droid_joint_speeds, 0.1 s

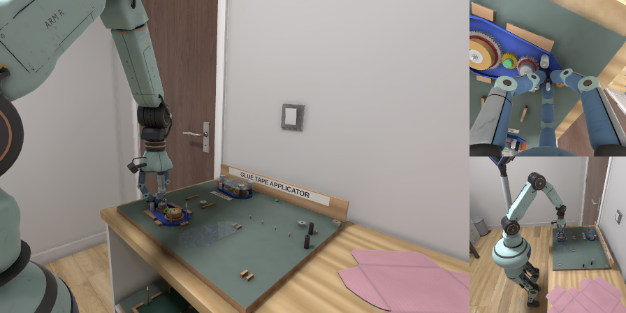R joints -31 33 112 -5 30 -44, 380 238 51, -1 0 -100, 18 98 0, 8, tips 0 -12 146, 11 6 146, -10 6 146. Torso joints 303. Base. Camera 15 -418 357, 72 66 -23, 68 -73 4

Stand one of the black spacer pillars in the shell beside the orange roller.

[0.00, 0.00, 0.00, 0.00, 0.00, 0.00, 0.91, 0.000, -0.012, 0.001, 0.010, 0.002, 0.001, -0.009, 0.003, 0.001, 0.000, 0.000, 0.000, 0.00]
